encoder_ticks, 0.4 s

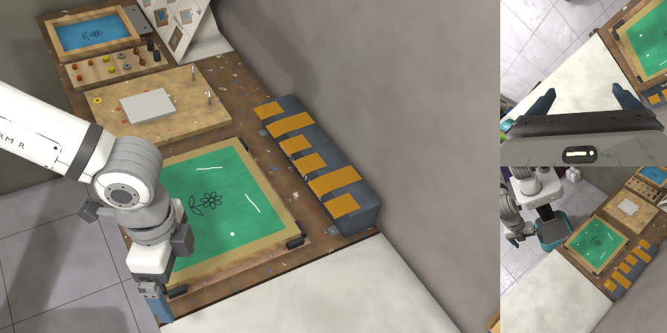R joints 9 16 105 -4 49 5, 576 -94 305, 18 -8 -98, 21 98 -4, 110. Torso joints 534. Base. Camera 641 -498 990, 6 67 -74, 100 -6 3
2153,2226,3241,2008,2602,2105,110,534,0,0,2048

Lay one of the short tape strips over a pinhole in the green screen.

2132,2285,3216,1993,2493,2221,67,534,0,0,2048
